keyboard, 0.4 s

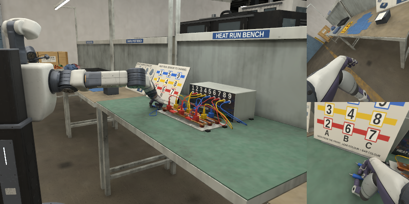R 5 436 1642, -26 88 39, 83 0 55, 6, tips 18 31 106, 18 62 107, 6 43 74, -10 40 66, -21 39 59. L -796 249 1705, 0 100 0, 3 0 -100, 96, tips 15 12 123, 21 -106 124, 4 -106 125, -13 -107 122, -28 -104 102. Base. Camera 1252, 0 23 97, 100 0 0

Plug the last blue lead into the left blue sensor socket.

R> x6 thumb 0 3 0 index 0 -4 0
